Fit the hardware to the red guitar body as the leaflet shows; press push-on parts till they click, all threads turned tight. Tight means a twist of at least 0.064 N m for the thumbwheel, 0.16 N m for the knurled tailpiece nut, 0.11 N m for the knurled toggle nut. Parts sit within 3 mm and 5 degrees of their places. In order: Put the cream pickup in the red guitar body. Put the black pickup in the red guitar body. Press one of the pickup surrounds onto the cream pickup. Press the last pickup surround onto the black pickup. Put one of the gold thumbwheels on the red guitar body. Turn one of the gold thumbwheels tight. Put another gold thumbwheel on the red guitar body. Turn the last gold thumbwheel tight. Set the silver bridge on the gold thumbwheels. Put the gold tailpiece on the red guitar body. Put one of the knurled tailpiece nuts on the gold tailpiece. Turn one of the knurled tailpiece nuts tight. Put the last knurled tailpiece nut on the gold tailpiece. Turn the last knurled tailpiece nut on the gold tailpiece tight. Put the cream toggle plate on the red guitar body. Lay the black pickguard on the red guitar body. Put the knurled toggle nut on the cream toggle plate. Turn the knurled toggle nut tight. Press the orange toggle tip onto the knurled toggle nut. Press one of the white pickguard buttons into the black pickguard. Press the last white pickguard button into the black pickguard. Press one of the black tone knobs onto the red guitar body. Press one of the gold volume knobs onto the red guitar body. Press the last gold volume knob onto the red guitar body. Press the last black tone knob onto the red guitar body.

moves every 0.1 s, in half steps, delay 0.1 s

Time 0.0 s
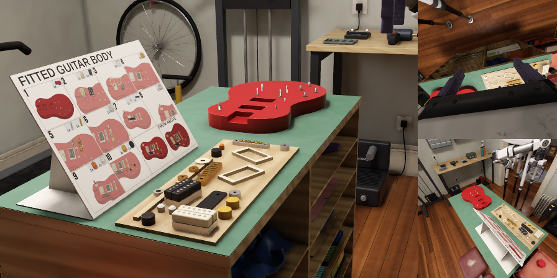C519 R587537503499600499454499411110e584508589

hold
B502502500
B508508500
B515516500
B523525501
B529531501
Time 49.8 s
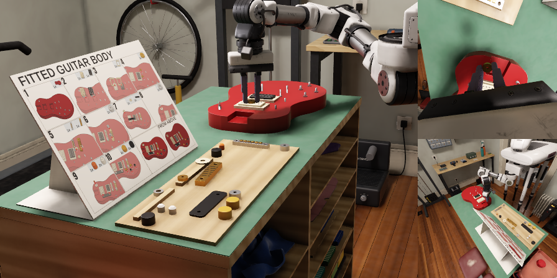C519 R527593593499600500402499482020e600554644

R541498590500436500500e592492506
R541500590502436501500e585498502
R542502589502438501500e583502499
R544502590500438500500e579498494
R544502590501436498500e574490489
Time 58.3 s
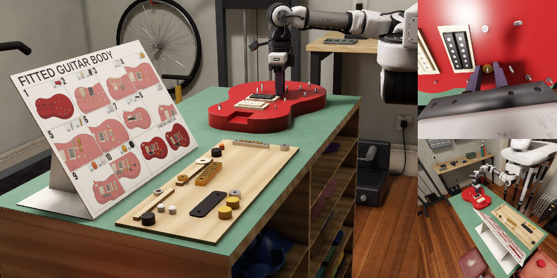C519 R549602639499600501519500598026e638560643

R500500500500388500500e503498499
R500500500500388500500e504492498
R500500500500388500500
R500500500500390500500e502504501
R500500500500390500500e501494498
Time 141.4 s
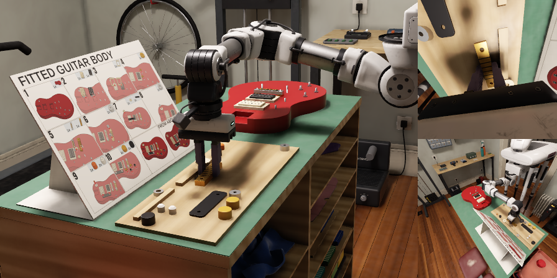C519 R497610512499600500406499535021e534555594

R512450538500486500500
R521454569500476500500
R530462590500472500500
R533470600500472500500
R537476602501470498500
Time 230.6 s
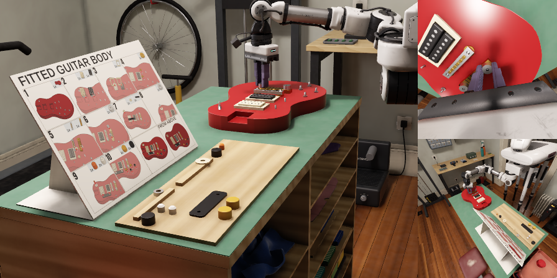C519 R537599659500600501453499588020e625557645

R499500502500606500500
R499500502500606500500
R499500502500608500500
R499500502500608500500
R499500502500608500500
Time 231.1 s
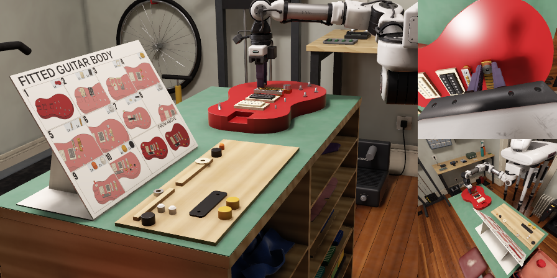C519 R537599659500600501547500588020e626551643

R499500502500608500500
R499500502502608501500e501484494
R499500502502608501500e501496498
R497500501500608500500
R497500501500606500500e499504502
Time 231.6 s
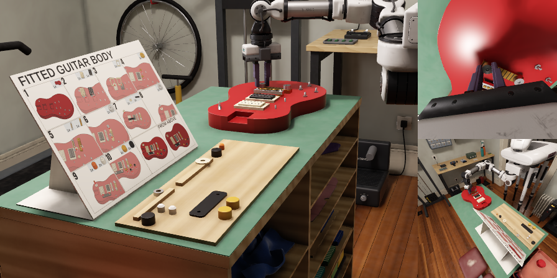C519 R537600659499600501599500511020e626547642

R497500501500604500500e501508503
R497500501500590500500
R497500501500572500500
R497500501500554500500e499504502
R497500501500540500500e500520507
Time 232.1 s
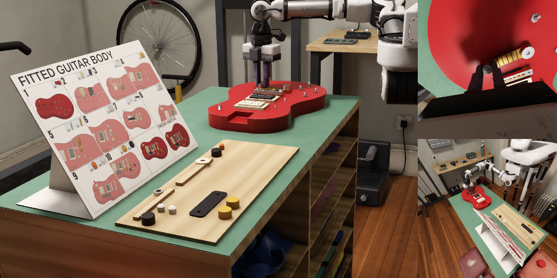C519 R537600659500600501571501430020e626546641

R497500501500522500500
hold
hold
R497500501501504503510
R497500501501504503509
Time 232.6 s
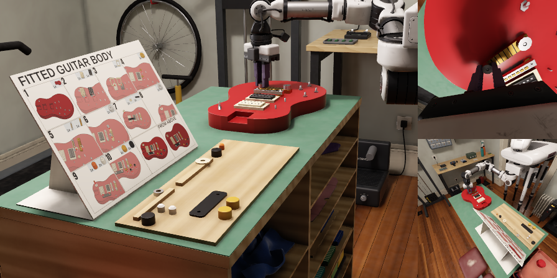C519 R537600659500600501562501422020e626548642

hold
hold
hold
hold
R500496500
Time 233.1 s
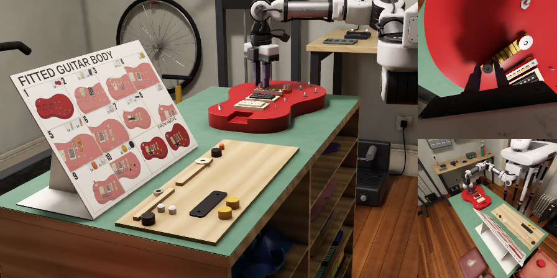C519 R537600659499600501561501421029e626548642

R499482495500498500500
R494468482500496500515
R485470451500490500500
R475482422500486500500
R468490406500484500500e474494501
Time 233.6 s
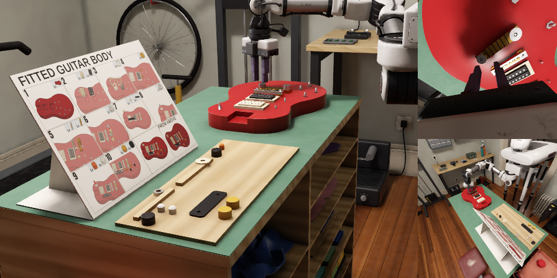C519 R535594652499600501565502424029e625545641

R467494400498482499500e467494501
R466498398498480499500e461492500
R467500396500480500500
R465502395500482500500
R466504398498482499500e443496498
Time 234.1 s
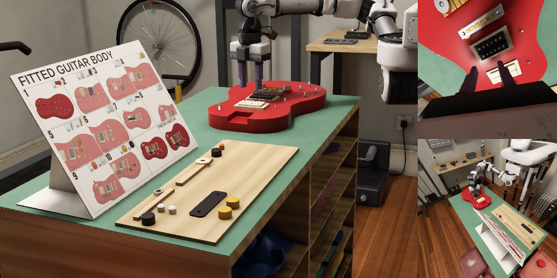C519 R525593623499600501578501437044e614541640

R466506398498480499500e433524506
R466506398499480502500e430526504
R466506398499482502500e427510493
R466506398500482500500
R466508398498482499500
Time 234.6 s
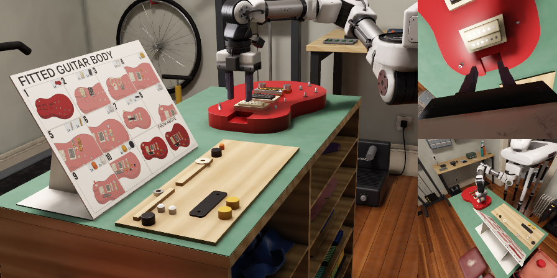C519 R516595598499600501587501450044e599544640

R466510398498482499500
R466510398500480500500
R466510398500480500500e417500464
R466510398499482502500e417504459
R466512398499482502500
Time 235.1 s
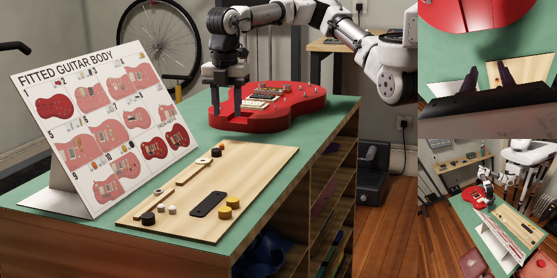C519 R507597571500600500594500466044e577542632

R468514399500480500500
R468514399500480500500
R466516398499482502500
R467518400499482502500
R469522409500482500500e433518436
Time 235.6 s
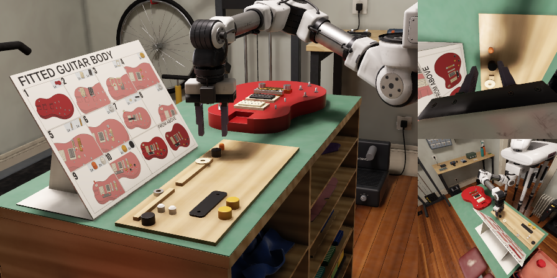C519 R497602541499600500599501485044e552543614

R472522418500484500500e444522443
R481522439499488502500
R488520462499492502500
R495512485
R499506495
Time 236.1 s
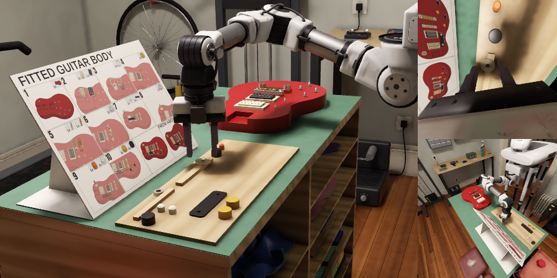C519 R493607527499600500600501494044e542547604

R500500500
hold
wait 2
R500510500
R501518498500500500480
R501516498
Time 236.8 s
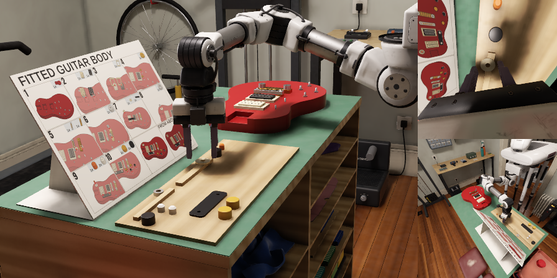C519 R493608527499600500600501494044e542548604

hold
hold
hold
hold
hold
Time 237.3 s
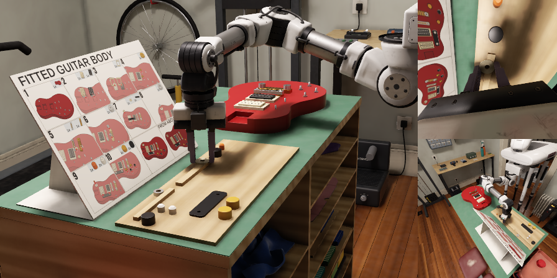C519 R493610527499600500600501494031e541548604

hold
R501480510500500500490
R503460523
R507450551
R510454576
R511462598
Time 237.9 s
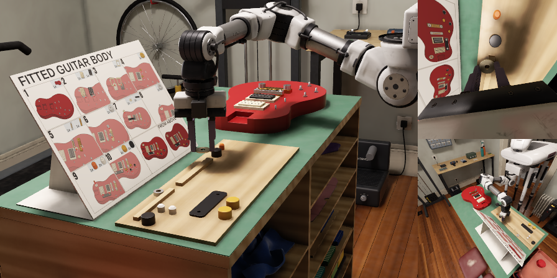C519 R494602535499600500600501494030e548544610

R511470605
R512476608e561504562
R514480609
R513486610
R513490610
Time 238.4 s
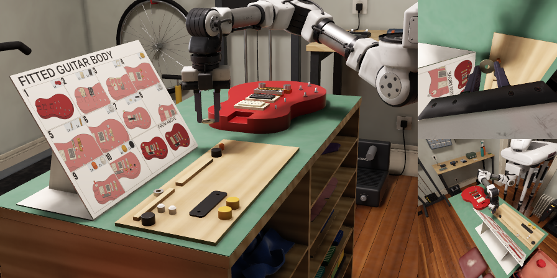C519 R497595563499600500600501494030e565544626

R513494610
R512494612
R512498612
R514502609e553520532
R512506603
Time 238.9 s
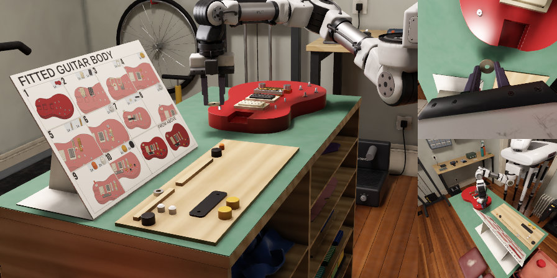C519 R501593592499600500600501494030e581547636

R511510593
R508516568
R505516543
R502510520
hold
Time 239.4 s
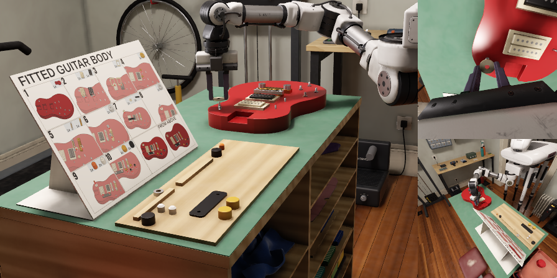C519 R503596610499600500600501494030e588550640

hold
hold
R501506498
R501510498
R501512498
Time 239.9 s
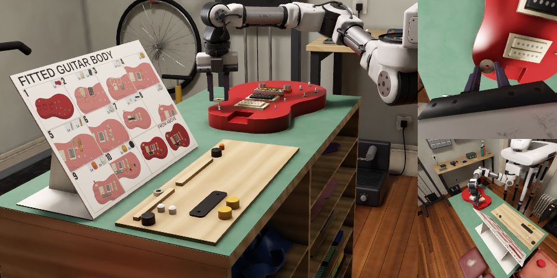C519 R503597611499600500600501494030e588551640

R500510500
R500510500
R500508500
R500506500
R500504500
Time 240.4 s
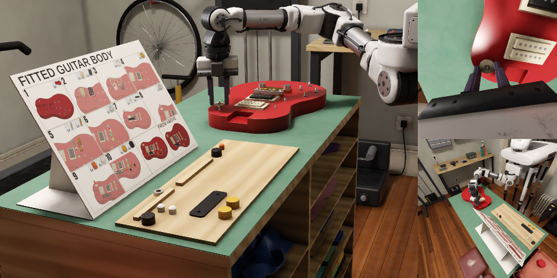C519 R503600611499600500600501494030e588552641

R500504500
hold
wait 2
R500502500
R500506500
R500510500
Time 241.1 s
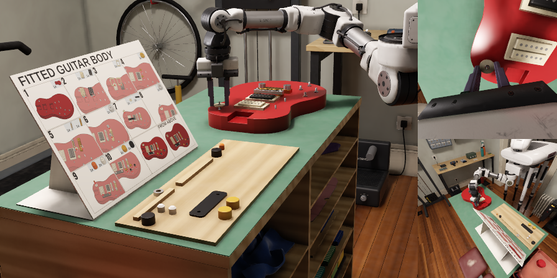C519 R503601611499600500600501494030e589552641

R500512500
R500512500
R500510500
hold
hold
